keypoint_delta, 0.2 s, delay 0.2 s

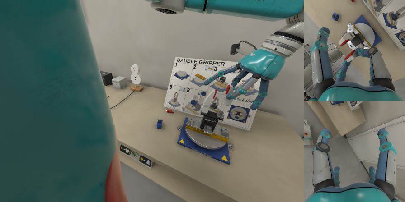R 406 -61 -280, 24 66 71, 97 -13 -20, 126, tips 0 -73 123, 72 0 123, 0 72 123, -72 0 123. L 242 153 277, -31 94 13, 44 2 90, 11, tips 0 13 121, 75 0 122, 0 -12 122, -75 0 122. Base. Head 60 33. Camera 371, 0 54 84, 100 0 0

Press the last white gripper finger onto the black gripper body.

R500500500r500500500 L500505501495500490505501510t500473480i500500500m500539461r500500500 E499500
